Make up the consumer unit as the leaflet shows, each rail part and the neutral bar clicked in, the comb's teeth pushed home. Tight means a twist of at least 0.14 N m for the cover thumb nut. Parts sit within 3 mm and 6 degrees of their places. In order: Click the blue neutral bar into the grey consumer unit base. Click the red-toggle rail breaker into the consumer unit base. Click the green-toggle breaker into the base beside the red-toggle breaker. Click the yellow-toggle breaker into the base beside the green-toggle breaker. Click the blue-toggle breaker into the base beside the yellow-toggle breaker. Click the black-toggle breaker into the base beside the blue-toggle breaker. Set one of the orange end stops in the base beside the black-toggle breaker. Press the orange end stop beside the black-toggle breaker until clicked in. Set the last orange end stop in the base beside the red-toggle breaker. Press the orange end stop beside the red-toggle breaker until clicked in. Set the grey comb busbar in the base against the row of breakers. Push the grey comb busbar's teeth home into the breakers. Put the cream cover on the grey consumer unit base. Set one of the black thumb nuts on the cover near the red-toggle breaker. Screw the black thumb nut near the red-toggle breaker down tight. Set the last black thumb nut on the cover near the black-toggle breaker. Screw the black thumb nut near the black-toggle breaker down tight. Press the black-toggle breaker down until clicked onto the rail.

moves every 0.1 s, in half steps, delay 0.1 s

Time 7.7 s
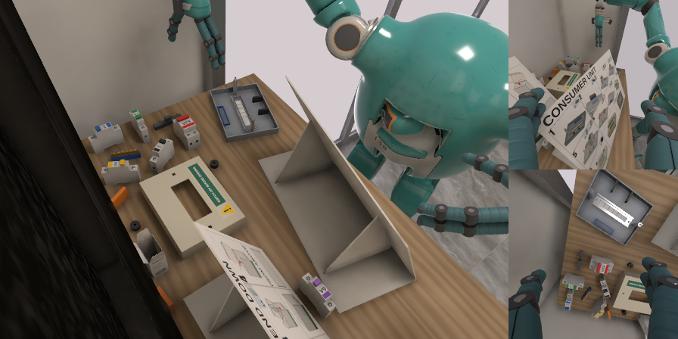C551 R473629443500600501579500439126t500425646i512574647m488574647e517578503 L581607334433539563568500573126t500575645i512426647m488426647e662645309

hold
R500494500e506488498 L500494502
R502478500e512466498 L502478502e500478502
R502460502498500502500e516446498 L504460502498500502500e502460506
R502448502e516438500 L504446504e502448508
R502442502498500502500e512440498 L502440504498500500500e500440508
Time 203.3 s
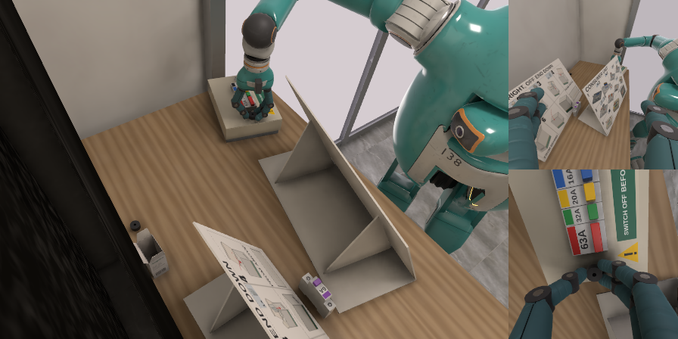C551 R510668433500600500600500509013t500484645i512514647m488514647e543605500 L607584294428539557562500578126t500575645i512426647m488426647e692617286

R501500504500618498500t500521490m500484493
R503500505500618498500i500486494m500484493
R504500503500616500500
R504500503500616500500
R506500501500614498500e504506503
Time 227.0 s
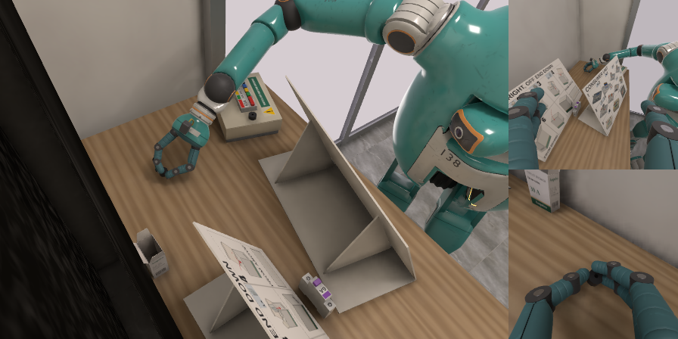C551 R459680390448559439415467541008t500487644i512506643m488517647e532625485 L606584294428539557562500578126t500575645i512426647m488426647e691617285

R500522500
R500514500
R500510500
R500506500
hold
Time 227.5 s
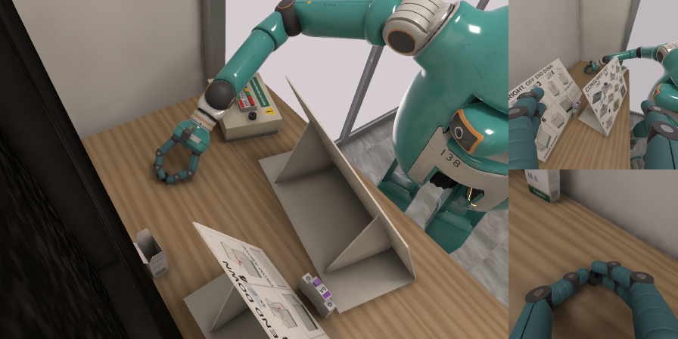C551 R459684390448560439415467540008t500487644i512506643m488517647e532628484 L606584294428539557562500578126t500575645i512426647m488426647e691617285

hold
Rt500504499m500492497
Rt500499500m500499500
Rt500498500i500502500m500501500
Rt500497500i500503500m500502500
Rt500495500i500505500m500503499
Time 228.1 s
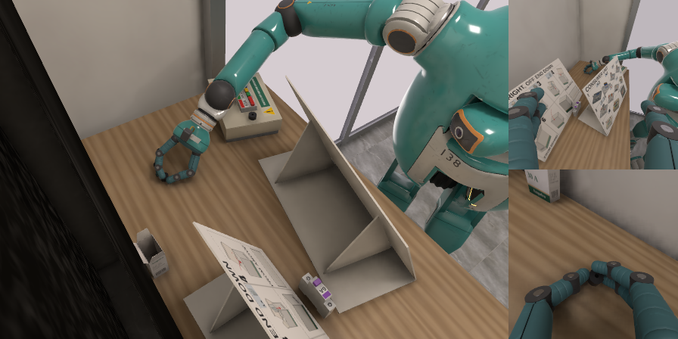C551 R459684390448560439415466540009t500486644i512506643m488519647e532629484 L607584294428539557562500578126t500575645i512426647m488426647e691617285

Rt500489501i500512501m500507499
R500504502500500500500t500483502i500516503m500510499
Rt500481503i500515503m500507500
R502506500t500481503i500511502m500503500
Rt500481503i500506501
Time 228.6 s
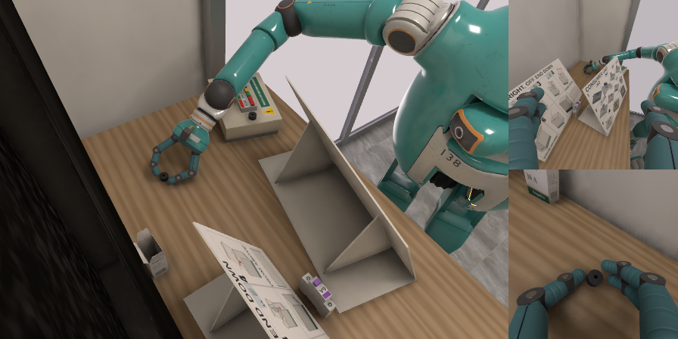C551 R459684390447559439415466541028t500479643i512521645m488528646e532628484 L607584294428539557562500578126t500575645i512426647m488426647e691617286

R506500503t500482503
R509484506t500482503i500502501
R507468505504500499500t500486502
R502450502507502497500t500495501
R499456496516508491500t500504499e475450491
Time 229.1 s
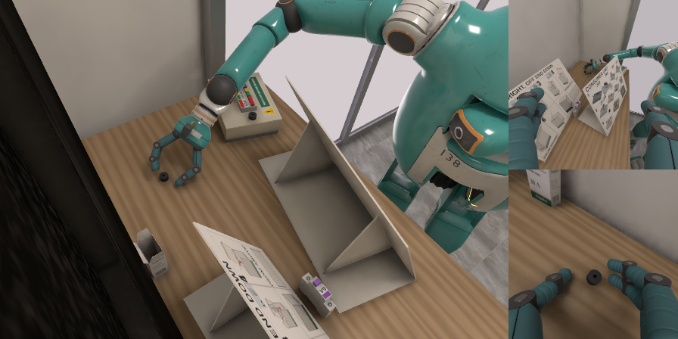C551 R460680391448560440415466540051t500460646i512527647m488528646e532625485 L606584294428539558562500578126t500575645i512426647m488426647e691617285

R496480489530518483500t500502499i500502500m500502500
R492492486537522477500t500505499
R491494492538522473500t500505500i500502500
R494494499537516468500
R496494499533504466500t500505500
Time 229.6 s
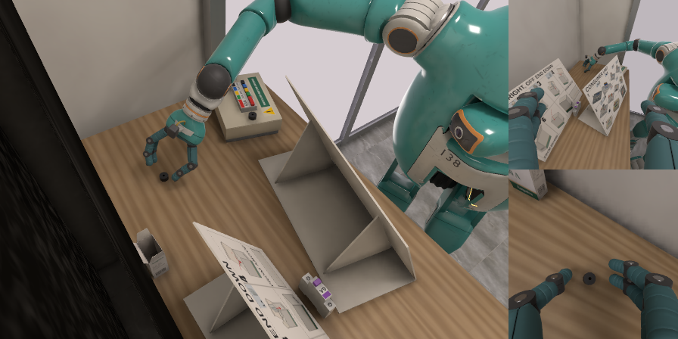C551 R458674390452581466416469545049t500463645i512529647m488530646e521614474 L606584294428539557562500578126t500575645i512426647m488426647e691617285

R496496499529494465500i500498499m500498499
R496498499527488464500t500508498i500494498m500494499
R498498498525486466500t500502500i500501500m500501500
R498498498522484468500m500502501
R498498498518484471500
